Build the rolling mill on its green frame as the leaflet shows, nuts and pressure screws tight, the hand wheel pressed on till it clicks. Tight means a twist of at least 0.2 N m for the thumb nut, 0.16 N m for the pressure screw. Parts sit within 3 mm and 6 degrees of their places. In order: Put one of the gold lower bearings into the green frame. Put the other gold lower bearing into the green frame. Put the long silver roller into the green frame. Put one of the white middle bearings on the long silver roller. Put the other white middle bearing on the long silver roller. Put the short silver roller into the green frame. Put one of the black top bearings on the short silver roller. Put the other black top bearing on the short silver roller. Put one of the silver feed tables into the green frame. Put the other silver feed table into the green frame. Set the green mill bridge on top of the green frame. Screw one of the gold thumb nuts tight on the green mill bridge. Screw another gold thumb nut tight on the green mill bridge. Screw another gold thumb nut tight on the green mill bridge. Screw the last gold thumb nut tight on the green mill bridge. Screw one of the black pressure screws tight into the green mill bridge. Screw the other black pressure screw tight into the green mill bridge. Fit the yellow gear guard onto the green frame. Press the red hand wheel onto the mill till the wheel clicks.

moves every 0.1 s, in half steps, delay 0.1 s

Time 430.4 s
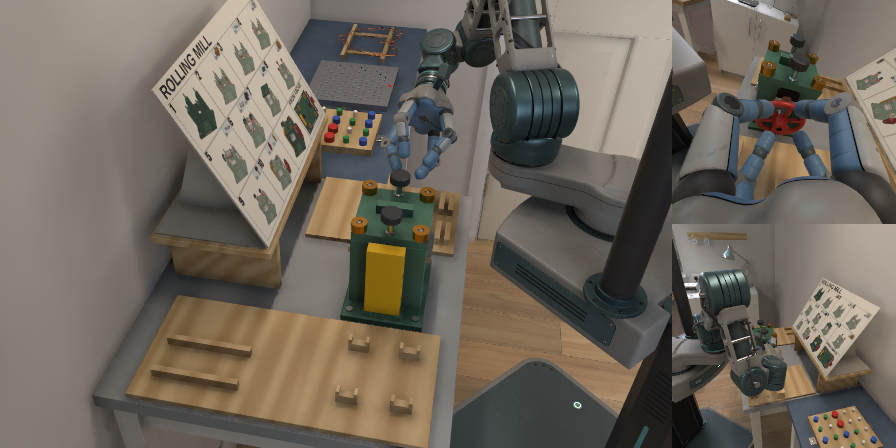C539 R535674507475536410419543539042t500470657i530500657m500531658r470500657e572593543

R502472510520500496500
R500486504510500498500
R499496502
hold
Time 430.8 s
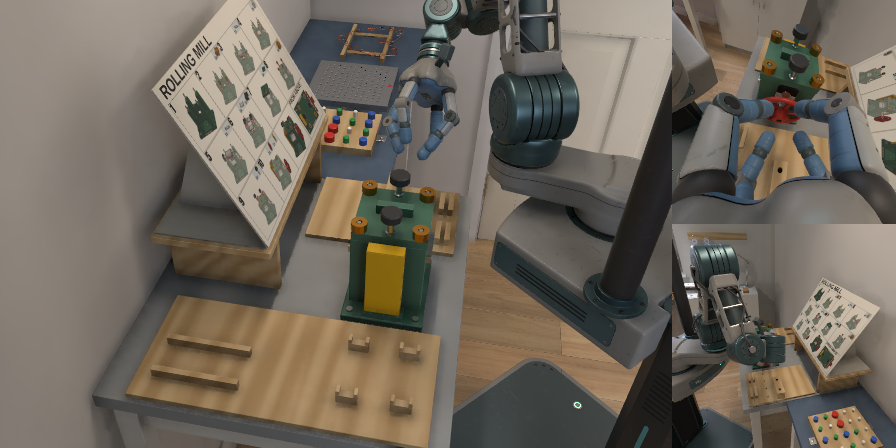C539 R536667510478555420420537548042t500470657i530500657m500531658r470500657e574584530

hold
hold
hold
hold
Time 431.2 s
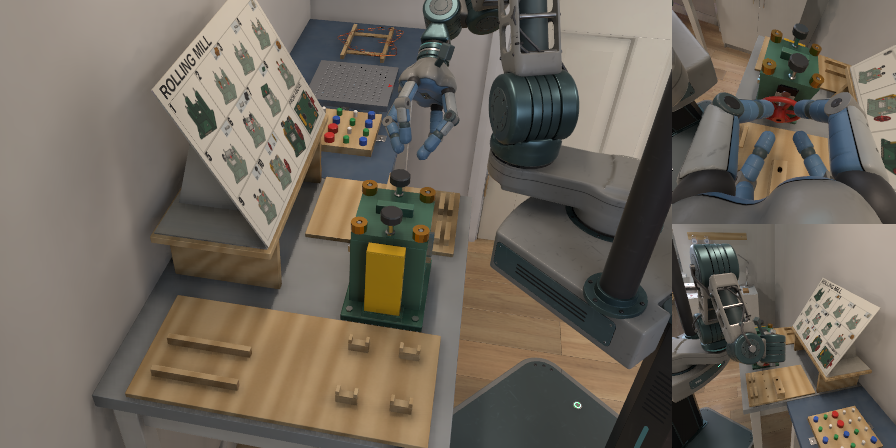C539 R536667510477555419420537548042t500470657i530500657m500531658r470500657e574584530

hold
hold
hold
hold
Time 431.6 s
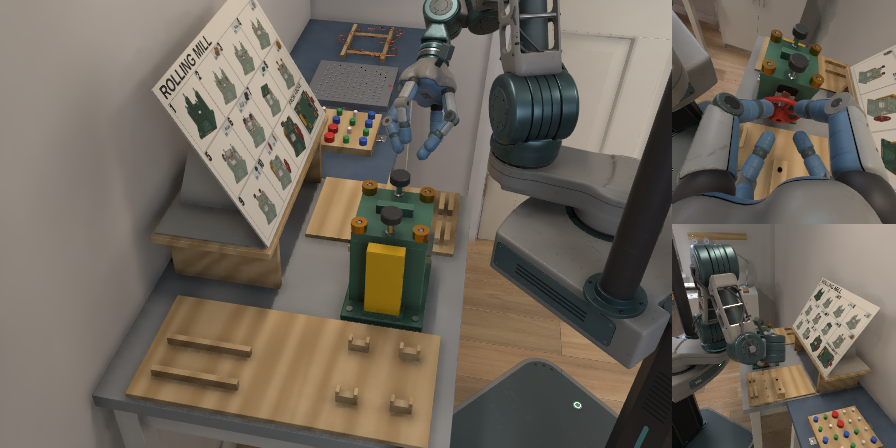C539 R536667510477555419420537548042t500470657i530500657m500531658r470500657e574584530

hold
hold
hold
hold
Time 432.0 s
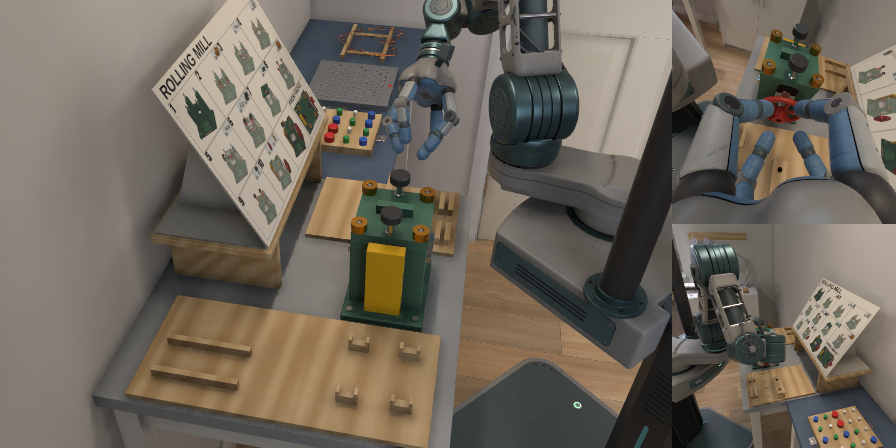C539 R536667510477555419420537548042t500470657i530500657m500531658r470500657e574584530

done
